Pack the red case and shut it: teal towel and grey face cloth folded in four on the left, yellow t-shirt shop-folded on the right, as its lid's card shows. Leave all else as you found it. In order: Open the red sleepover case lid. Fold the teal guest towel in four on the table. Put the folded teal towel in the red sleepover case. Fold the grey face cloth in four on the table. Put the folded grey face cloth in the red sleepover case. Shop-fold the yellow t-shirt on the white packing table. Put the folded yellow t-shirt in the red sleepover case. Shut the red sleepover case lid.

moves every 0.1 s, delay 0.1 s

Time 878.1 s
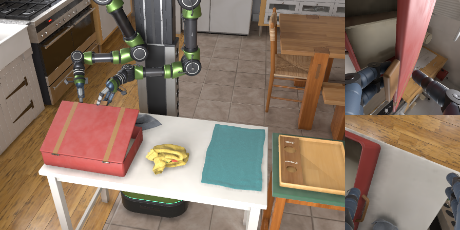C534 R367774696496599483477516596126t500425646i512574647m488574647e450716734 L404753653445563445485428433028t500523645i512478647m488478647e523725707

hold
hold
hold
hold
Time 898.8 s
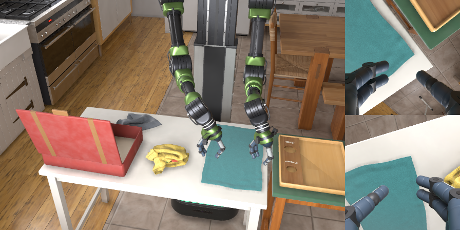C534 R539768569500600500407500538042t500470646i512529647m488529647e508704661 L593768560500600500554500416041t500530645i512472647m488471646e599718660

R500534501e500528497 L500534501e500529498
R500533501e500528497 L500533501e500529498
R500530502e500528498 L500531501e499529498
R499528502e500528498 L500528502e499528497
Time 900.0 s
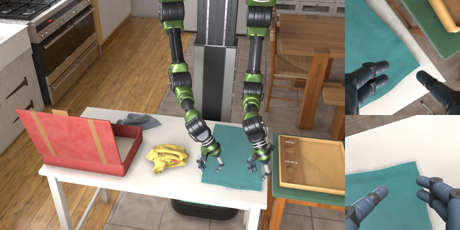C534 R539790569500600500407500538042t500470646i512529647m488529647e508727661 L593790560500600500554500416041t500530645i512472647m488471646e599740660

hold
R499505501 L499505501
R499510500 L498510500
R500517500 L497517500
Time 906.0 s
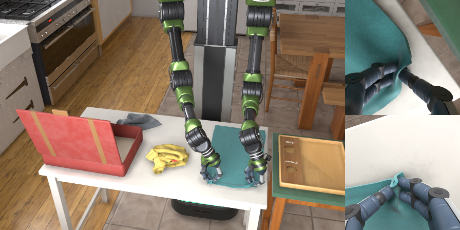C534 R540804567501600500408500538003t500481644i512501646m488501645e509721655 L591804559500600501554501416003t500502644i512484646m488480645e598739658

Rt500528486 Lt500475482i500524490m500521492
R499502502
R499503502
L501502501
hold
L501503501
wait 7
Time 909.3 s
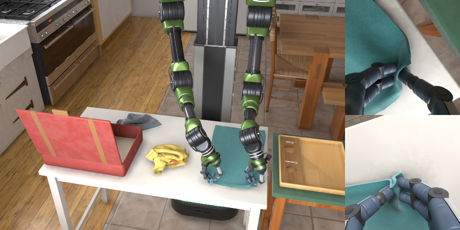C534 R540803568500600500408500538002t500481644i512500645m488500644e509722656 L591803559500600500555500416001t500502644i512484646m488482645e598739658

R506469514 L500469515499497500500
R506467517499499501500 L501466518499496500500
R506467520 L503466520499496500500
R506468522499499500500 L504467522498496500500
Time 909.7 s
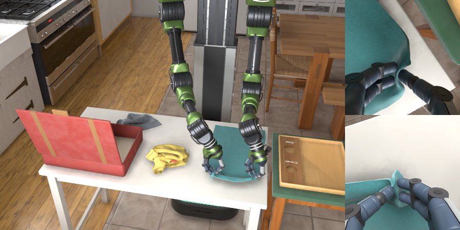C534 R542794571500600500407500538002t500482644i512500645m488500644e509727662 L591794563500600499557499418001t500502644i512484646m488483645e598741662

R507469525498499500500 L505469524498496500500
R507470527497498501500 L506471527497496501500
R507472529497498501500 L506472529497496501500
R507474530497498501500 L507474531497496501500
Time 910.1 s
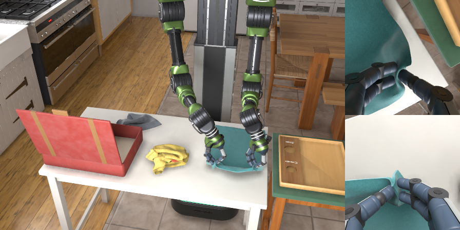C534 R544785578499600497407500537002t500482644i512500645m488500644e509733670 L593785570500600496560497420001t500502644i512484646m488483645e599744669

R507477532497498501500 L507476532497496501500
R508479533496498501500 L507479533497497501500
R508481535496498501500 L507481534497497501500
R509483536496499501500 L508483535496497501500
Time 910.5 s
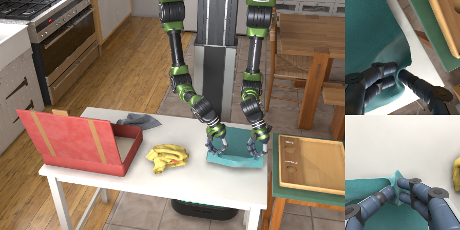C534 R547777589498600492406501534002t500482644i512500645m488500644e508739681 L595777581499600492564495423001t500502644i512484646m488483645e601747680

R508485537497499501500 L508485537496497501500
R508487537497499501500 L508486537496498501500
R509488537497498501500 L508488538496498501500
R508489537496498501500 L508489538497498501500
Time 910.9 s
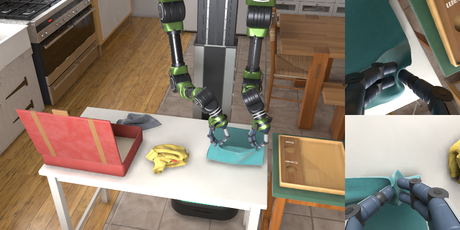C534 R549773598497599489406501533002t500482644i512500645m488500644e508742688 L598773590498599488566493425001t500502644i512484646m488483645e603748688

R509491537496498501500 L509491537497498501500
R507493534496499501500 L508493534497498501500
R507495531 L507495530497499500500
R505497524 L505497524498499500500
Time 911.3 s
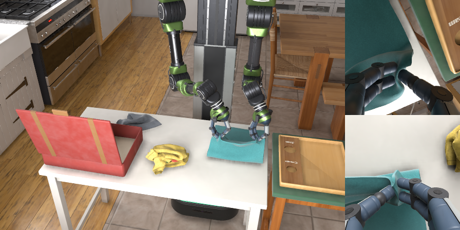C534 R552771609496599485405501532002t500482644i512500645m488500644e507745697 L600770601497599485567491426001t500502644i512484646m488483645e605749699

R504498519499500500500 L504498519498499500500
L502499512
R501499507499499500500
hold
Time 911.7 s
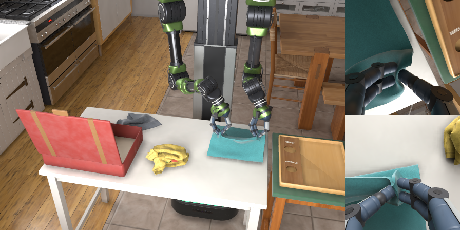C534 R553770614496599484405501532002t500482644i512500645m488500644e506747702 L601770606497598483568489427001t500502644i512484646m488483645e607749707

hold
hold
hold
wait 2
B496500500
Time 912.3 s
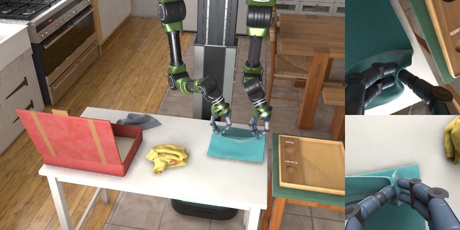C534 R553770615496599483405501531002t500482644i512500645m488500644e505747703 L601770606497598483568489427001t500502644i512484646m488483645e607748707

B484500500
B467500500
B454500500
B448500499
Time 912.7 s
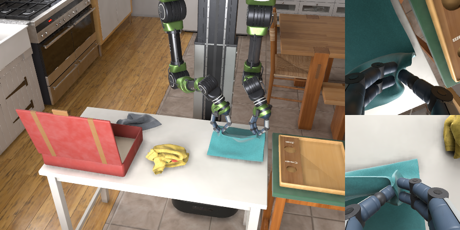C534 R555770624496599484405501531002t500482644i512500645m488500644e507747714 L603770616497599483568490427001t500502644i512484646m488483645e609748719

B450500499
B461500500
B479500500
R498503493
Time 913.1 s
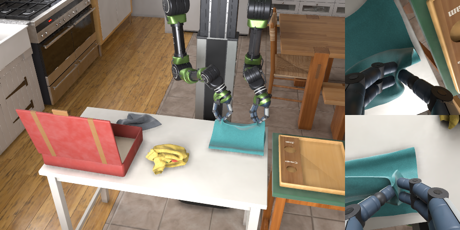C534 R559769643496598482405502531002t500482644i512500645m488500644e511747729 L607769635497598482568489427001t500502644i512484646m488483645e612748734

hold
hold
hold
hold
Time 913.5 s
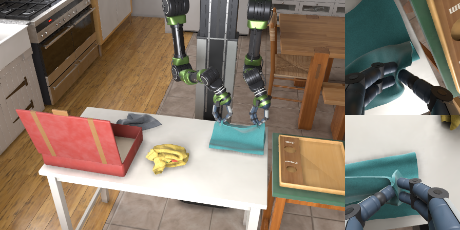C534 R558771639496599484405501531002t500482644i512500645m488500644e511747729 L606770631497599483568490427001t500502644i512484646m488483645e612748733

hold
hold
hold
hold
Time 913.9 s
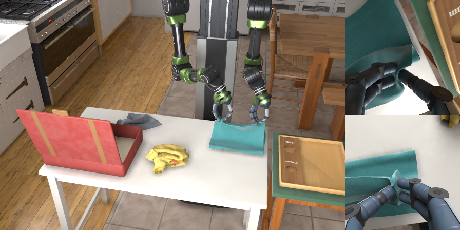C534 R558770641496598483405501531002t500482644i512500645m488500644e511747729 L607770633497598483568489427001t500502644i512484646m488483645e612748734

hold
hold
hold
hold
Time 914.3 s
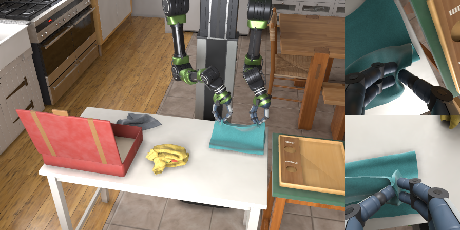C534 R558770641496599483405501531002t500482644i512500645m488500644e511747729 L607770633497598483568489427001t500502644i512484646m488483645e612748734

hold
R500502503498500500500 L500501503498499501500
R502504507496500501500 L501504507496499501500
R504508513493499501500 L503508513493498502500
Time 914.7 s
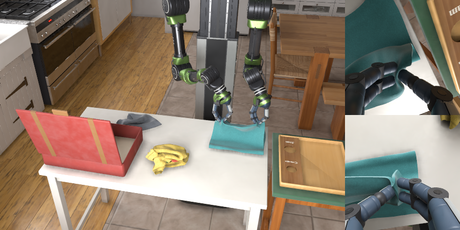C534 R558770641496598483405502531002t500482644i512500645m488500644e511747729 L607770633497598482568489427001t500502644i512484646m488483645e612748734

R505511518490499502500 L505511518490497503500
R506515523487498503500 L506515522488496504500
R507518525485498503500 L507518525486495505500
R508520526484498504500 L507520525484495505500
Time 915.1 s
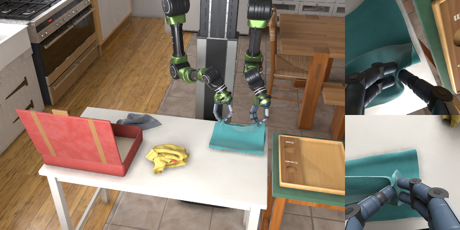C534 R560774646494596473405502530002t500482644i512500645m488500644e508748737 L608774637494596473571485431001t500502644i512484646m488483645e614747744

R507521526484498504500 L507521525484496505500
R507522525484498504500 L506522524483497505500
R506523525483498504500 L506523524483497505500
R506524524483498504500 L505524524483497505500
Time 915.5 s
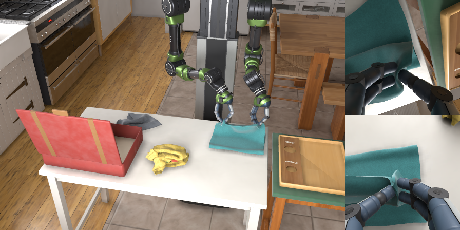C534 R562780653490590457404503528002t500481644i512500645m488500644e502749748 L610780644491590457575477437001t500502644i512484646m488483645e618741762

R506525524483498504500m500482489 L505525523483498505500
R505526523483498504500 L504525522483498505500
R505526522483498504500 L504526521483499505500
R505526520483498504500 L503526519484499505500
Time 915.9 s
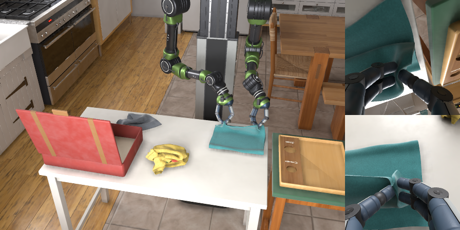C534 R564788659487580442404503526002t500481644i512500645m488500644e494748756 L612787650488580442578471444001t500502644i512484646m488483645e620734775

R505524518485498504500 L503525517485500505500
R504520514487499503500 L502521513487500504500
R503516511490499503500 L501516510490500503500
R502510507
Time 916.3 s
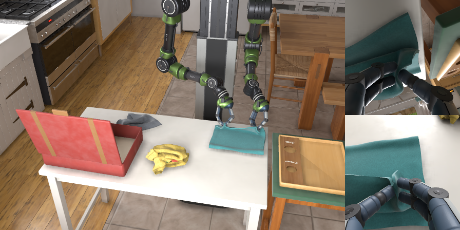C534 R565795665484569429403503524002t500481644i512500645m488500644e487747758 L613795655485569429579466450001t500502644i512484646m488483645e619729782

R501505504497499501500
hold
hold
hold
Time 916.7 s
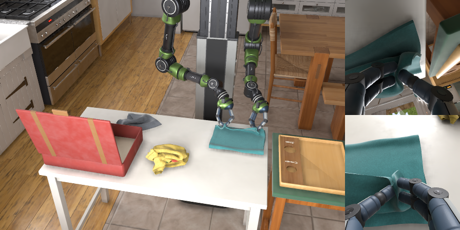C534 R566796666484567427403503524002t500481644i512500645m488500644e487747758 L613796656484567427580465450001t500502644i512484646m488483645e619729782

hold
L500500500
hold
R500501499
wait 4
R499495498 L499496498
R499490495501500500500 L498491495
